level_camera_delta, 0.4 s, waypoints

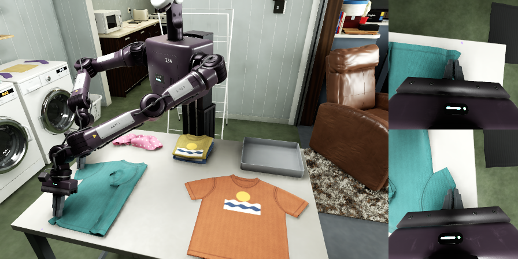R -513 696 873, -10 86 -50, -98 1 22, 3. L -493 695 614, -10 86 -49, -98 1 22, 3. Base. Camera 1513, -1 51 86, 100 1 0

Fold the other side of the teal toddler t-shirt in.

R505489499502500503502 L503501499501500502497 B500500500
